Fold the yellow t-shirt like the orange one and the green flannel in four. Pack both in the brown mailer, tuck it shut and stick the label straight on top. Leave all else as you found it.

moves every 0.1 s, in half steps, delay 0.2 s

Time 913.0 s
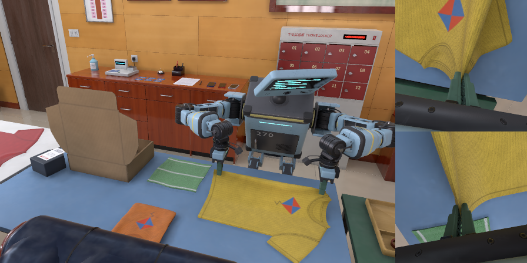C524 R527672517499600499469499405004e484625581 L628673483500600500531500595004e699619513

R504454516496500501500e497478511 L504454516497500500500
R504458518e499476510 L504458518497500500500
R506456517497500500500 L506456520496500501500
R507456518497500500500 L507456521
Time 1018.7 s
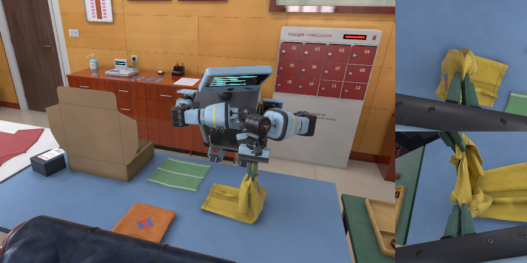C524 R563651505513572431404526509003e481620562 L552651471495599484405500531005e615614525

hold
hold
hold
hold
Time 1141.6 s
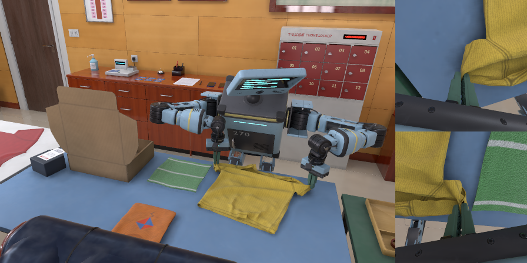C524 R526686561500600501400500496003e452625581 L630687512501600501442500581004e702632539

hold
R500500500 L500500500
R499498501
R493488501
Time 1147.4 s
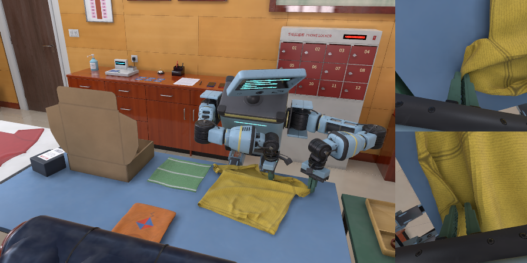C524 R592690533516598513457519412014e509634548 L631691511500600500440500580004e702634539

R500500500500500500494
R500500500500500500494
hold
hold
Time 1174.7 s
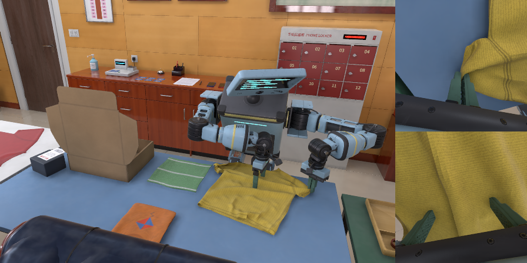C524 R576692530500600500451500413104e501632550 L631691511500600500440500580004e702633539

R492438503500500500496
R484430504500506500500
R482436507500512500496
R475438509500516500500
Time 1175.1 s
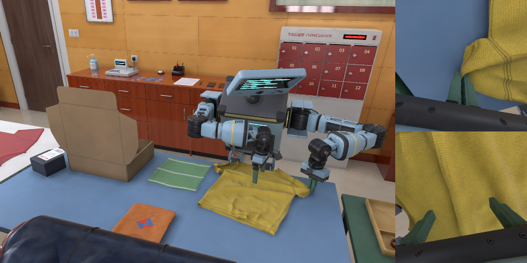C524 R575683530500600500450500413100e500628550 L631691511500600500440500580004e702633539

R469442512500518500500e470464513
R463444514500520500500e468460516
R458446517500518500496
R452448520500518500500
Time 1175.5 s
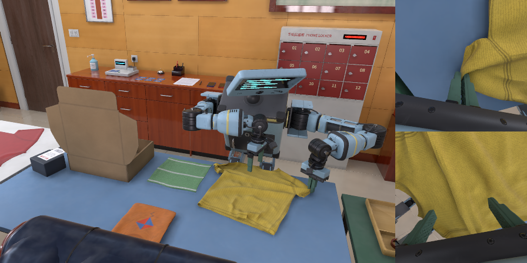C524 R569670532500600500440500420099e495621552 L631691511500600500440500580004e702633539

R446450523500518500497
R438452526501518501500
R434458527501520501500
R429462529500520500500
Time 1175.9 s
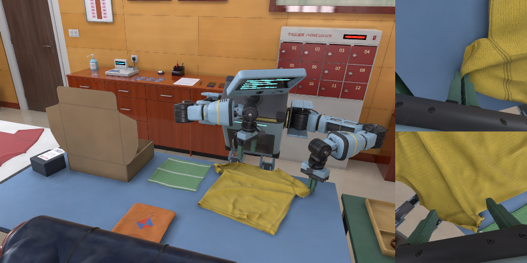C524 R558658537500600499429500429092e485614557 L631691511500600500440500580004e702633539

R429466529500516500500e438482546
R456480519501510501500
R486494506501504501497
hold
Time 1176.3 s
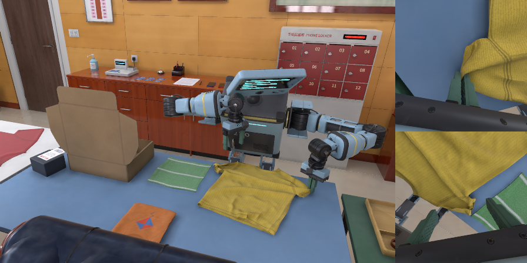C524 R542650544500600499420500440092e470610568 L631691511500600500440500580004e702633539

hold
R500500500
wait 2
L501498501499500501518
L501492501499500501520
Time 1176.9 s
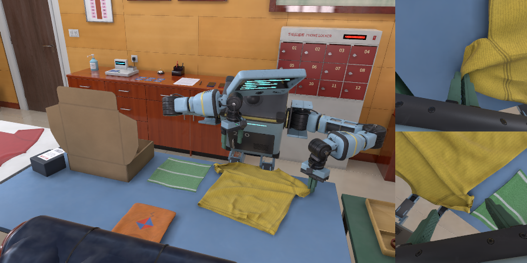C524 R542650544500600500420500440089e470610568 L631691511500600500440500580004e702633539

L506484494
L511478489
L511462489
L507450493
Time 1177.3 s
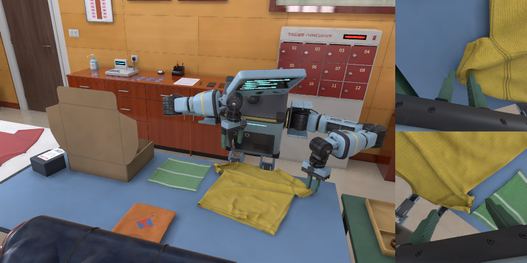C524 R542650543500600500420500440089e470610568 L632689510500600500440500580024e703633540

L501466496
L499488499
hold
hold
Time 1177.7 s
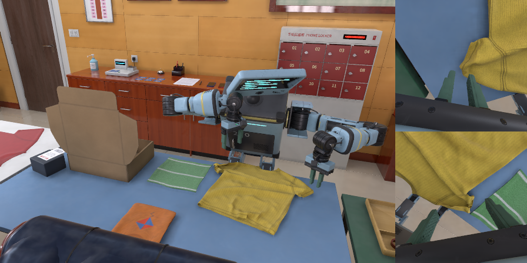C524 R542650544500600500420500440089e470610568 L633681509500600500440500580024e703631540

R480502472499512499494 L483472477497496503500
R459506442497524497488 L466444455494492506503e471474466
R451510432494528497500 L456436445496492507500
R454512435494528497494 L456444448494492509504
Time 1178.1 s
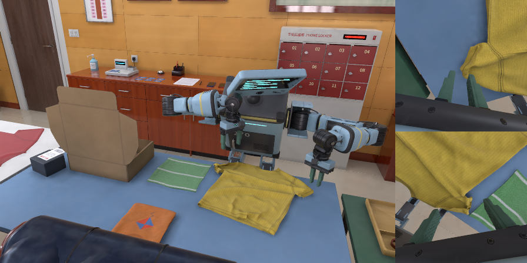C524 R539650539500600499416500445077e469610568 L630677505498600498439500579024e702630539

R460512438496528499500 L454454449493492507500
R460514438496528499494 L453462448493492507500
R461518439496530499500 L450474445493492507500
R464518442494530500493e497506500 L450484445492490509500e460486472
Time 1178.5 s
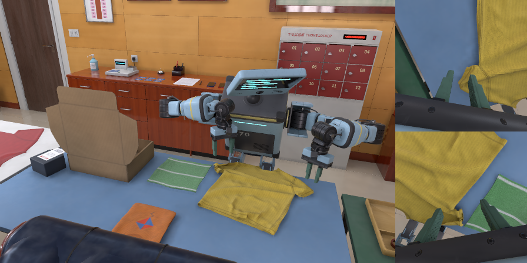C524 R530653525501600496407500464065e466614570 L620665494493600494434500575029e694625531

R469518444493528499500e500502500 L449494447490488507500
R471518444493528499495 L447498445489486509504
R471522446494530500500 L444502445487486510500
R473526445492532500494 L442506445487486510500e457496475
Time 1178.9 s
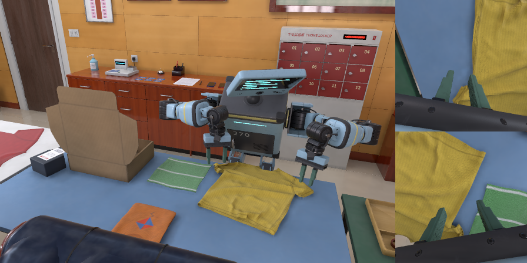C524 R522657512501600492401500486053e465615569 L609663482488598487428501569030e684623524

R474530449490532501500 L442512448489488509500e455494475
R476532451492532503494 L440516447489486509500
R476536451493532501500 L439522445489486509500
R477538452492532500495 L436528445487486510503
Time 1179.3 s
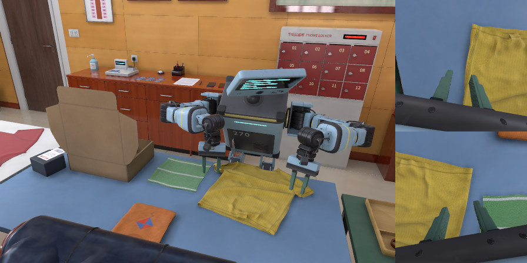C524 R516663501498599486401499511041e467618567 L596664470484596477421501561033e674622518

R480540455492532500500 L433536445487486510500
R483538461493530501500 L437540449489488509500
R489524477496518501500 L463526469493492504500
R496508493
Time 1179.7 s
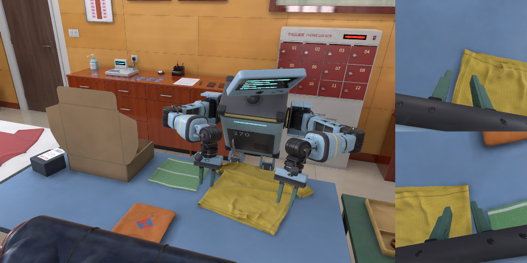C524 R510673489493598482407500537036e471623563 L579672457480592466414500551036e659627511

L501500501499500501500
hold
R500502500 L499504499
R500514497 L494516494
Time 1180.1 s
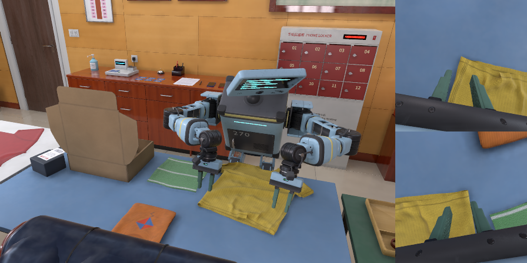C524 R510674488492598481408500539036e471624563 L578674456479591465414500550036e658628511

R499530496 L489530492
R497538494 L486538489e484510496
R496538496 L483538489
R497536497 L483536489
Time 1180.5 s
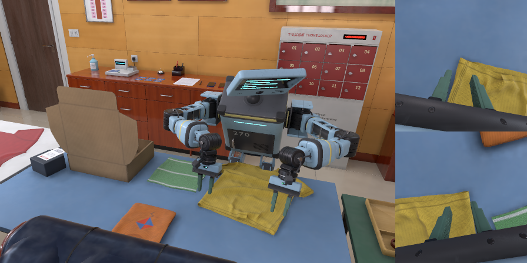C524 R510678488492598481408500539036e471626563 L576678454479591465414500550036e656629511

R499536496 L486538489
R497536494e501512499 L486538489
R499534496 L487536490
R499520499 L491520494
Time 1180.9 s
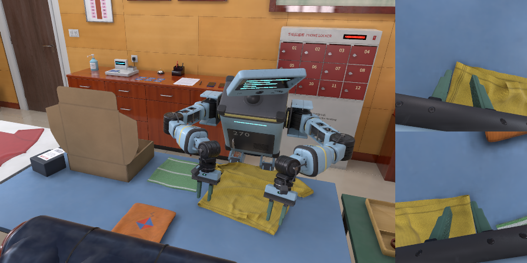C524 R509687487492598481408500539036e471630562 L573686452479591465414500550036e652632510

hold
hold
hold
hold
R500502497 L499502499
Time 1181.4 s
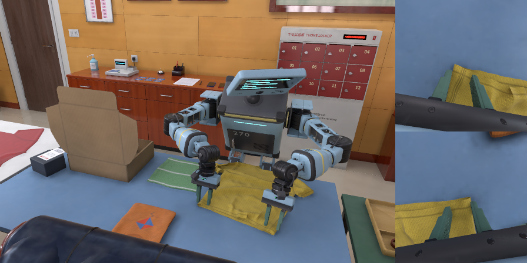C524 R509690487492598481408500539036e471632562 L571690451479591465414500550036e650635509

R500504497 L499504499
R500506500 L499506499
R500506500 L500506497
R499506499 L499506496
R499506499 L497504497
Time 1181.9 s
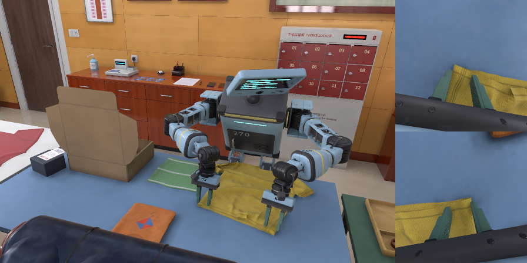C524 R509691486492598481408500539036e472632562 L571691451479591465414500550036e649635509

R499506499 L499504499
R500504500500500500490 L499506499500500500490
R500506500500500500490 L499506499500500500490
L497506497
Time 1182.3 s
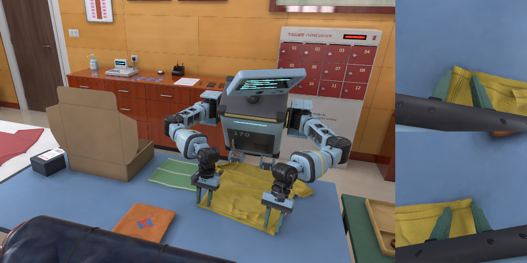C524 R508692486492598481408500539036e472633562 L571692450479591465414500550036e649636509

R497506500500500500504 L500506497500500500504
L500506497
hold
R499506499
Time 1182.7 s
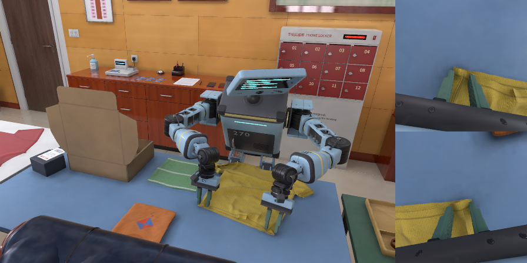C524 R509692486492598481408501539030e472633562 L571693450479591465414500550030e648637509

L500508500
hold
hold
L499508499
R499508499
hold
R499506499 L500510500
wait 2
L500508500
hold
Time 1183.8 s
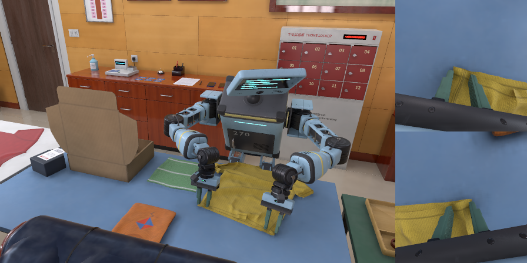C524 R509692486493598481408501539030e472633562 L571693450479591464414499550030e648637509

hold
L500510500
hold
hold
L500508500
hold
L500510500
hold
hold
R499508499
hold
R499506499
hold
hold
L500508500
hold
hold
L500510500
hold
hold
R499508499
hold
hold
R499506499
hold
hold
L500508500
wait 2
L500510500
hold
R499508499
R499508499501500501490 L500510500501500499490
R499506499501500501490 L500508500501500499490
L501510499501500499497
R497508500499500501503 L501510499500500497504
R499508501499500501496 L501510499500500497493
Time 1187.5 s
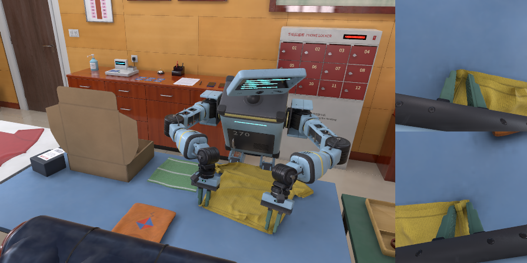C524 R509692486492598481408500539020e472633562 L570693450479591465414499551020e648637509

R500506500 L500510500500500500490
L501508499500500500497
R497508500 L504510499501498499504
R497508500503500500493 L501510499501498499493
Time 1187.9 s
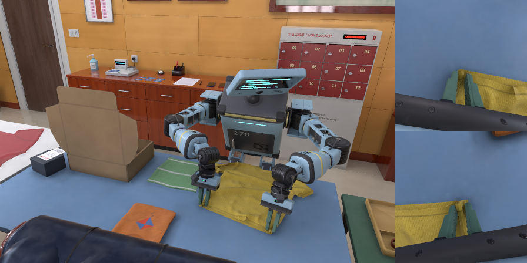C524 R509692486492598480408501539016e472633562 L570693450479591464414499551014e648637509

L500510500501500499491
hold
R497506500 L504510499500500497503
R497506500500500500495 L504510499500500497495
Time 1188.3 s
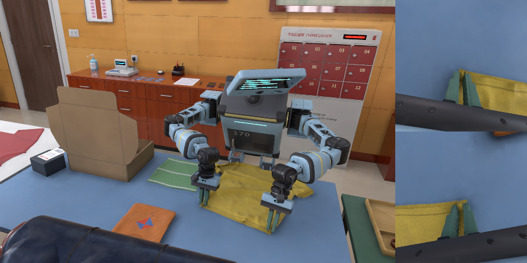C524 R509692486493598481408501539010e472633562 L570693450479591464414499550009e648637509

R499506499500500500495 L501510499501500499494
R497508500 L503510500501500499495
hold
hold
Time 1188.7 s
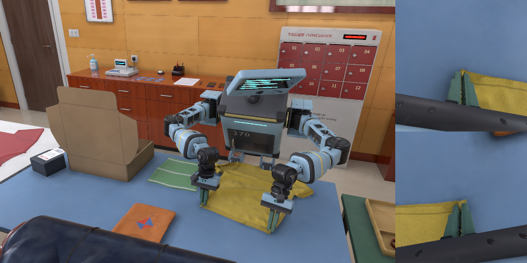C524 R509692486493598480408501539003e472633562 L570693449479591464414500550004e648637509

L501510499
L501510499501500499490
hold
hold
hold
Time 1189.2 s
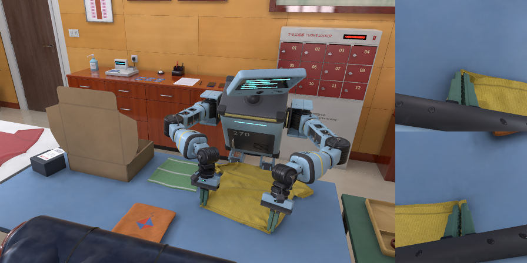C524 R509692486493598480408501539003e471633562 L570693449479591465414500551003e648637509

R497506500
hold
R499508499
hold
hold
R497506500
hold
hold
R497508500
hold
hold
hold
hold
hold
R497506500
hold
hold
R499508499
hold
hold
R497506500
hold
R497508500
hold
hold
hold
hold
hold
R497506500
hold
R497508500
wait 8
R497506500
hold
R497508500
hold
hold
R494500494499502504500 L500504494499498499500
R490494490497504506500 L497498489497498500500
R490492487496504504500 L496496484496498501500
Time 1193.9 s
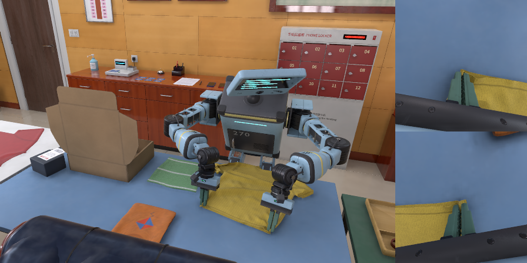C524 R509692486493598480408501539003e471634562 L570693449479591465414500551003e648637509

R491494486493504504500 L496496484494500503500
R491496486492502506500 L493498484492500503500
R491498486492502506500 L491498483492500503500
R490500482490502504500 L493500482493500504500
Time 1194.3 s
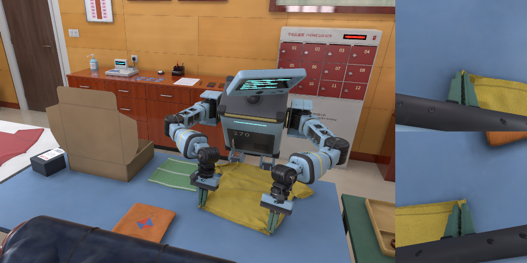C524 R506691483488596476409499542003e472633562 L569692446478589461413500550003e646637509

R490502482490502504500 L491500480493500504500
R489502480490504504500 L491500480493500504500
R490502482490502504500 L490500482494500503500
R493502490 L494500489496500501500
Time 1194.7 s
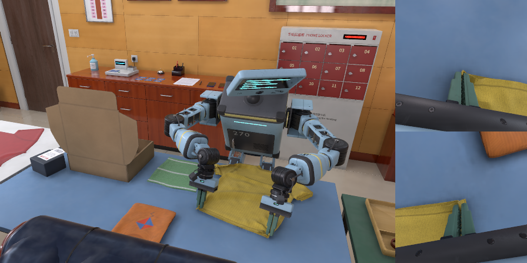C524 R505691480485594471410499543003e472633562 L567692443475587457413500550003e645638509

L499500496
R499500499
hold
L500500500
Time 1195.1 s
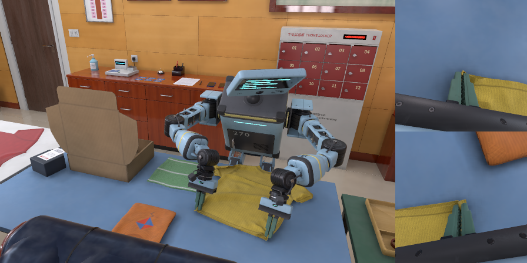C524 R503691477483593467410499544003e472633561 L566692440474585454413500550003e644639509

L499486501
L494472503
L492468506
L485470510
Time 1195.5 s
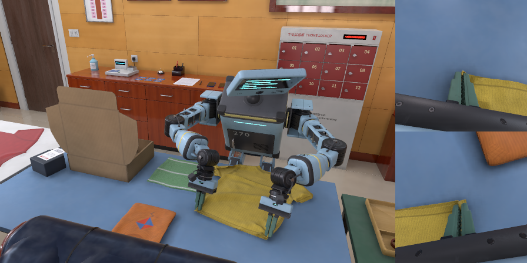C524 R503691477483593467410499544003e472633561 L566690440474585454413500550003e644638509

L480474511
L476476513e484480499
L472480517
L470486519
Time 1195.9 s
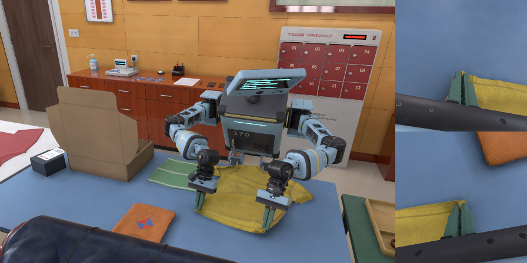C524 R503691477483593467410499544003e472633561 L562684443474585454413500550003e643635508

L468492519
L466496517
L468502519
L469506517
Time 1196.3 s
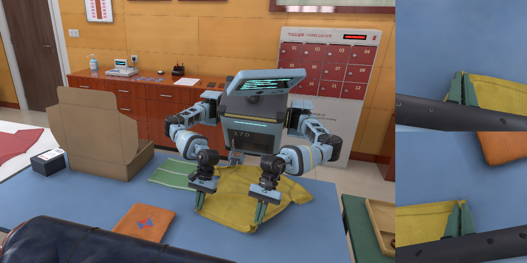C524 R503691477483593467410499544003e472633561 L554681447474585454413500550003e637633508

L472512514
L475516514
L480522511
L483524511
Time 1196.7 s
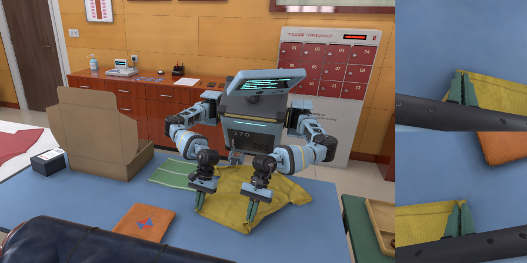C524 R503691477483593467410499544003e473633561 L549682450474585454414500550003e634634508

L487526507
L492526503e493506501
L497516500
L500504500
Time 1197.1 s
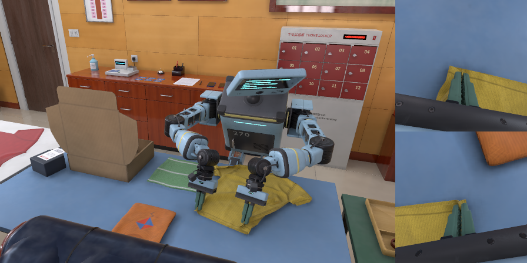C524 R503691477483593467410499544003e473633561 L545688452474585454413500550003e631636509

hold
hold
L501500499500500500527
L503498497500500503500
L493498504504500510500
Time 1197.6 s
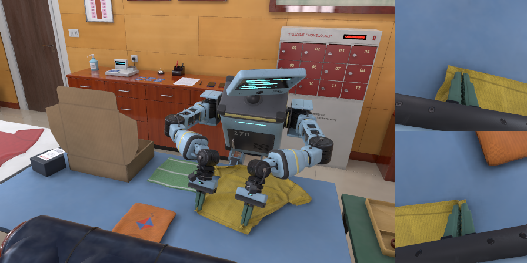C524 R503691477483593467410499544003e473633561 L545689452474585454414500550005e630636509

L479500513510500518500
R500500500500502500500 L473500516514500523500
L472498514513500524500
L475494514510500518500
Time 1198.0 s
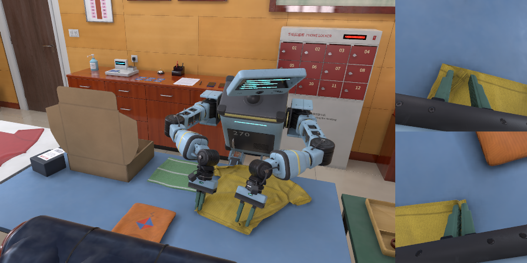C524 R503691477483593467410499544003e473633561 L542689454464584460414487550030e632639509

L480486511509500514500
L490464510
L501454510504500501500
L504464507
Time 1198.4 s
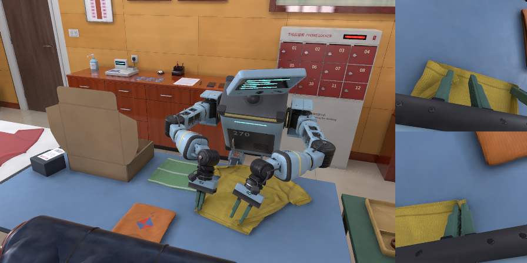C524 R503691477483593467410499545003e473633561 L538686457455582465416475548030e632641509

hold
hold
hold
hold
L524474513503508494503e521476498
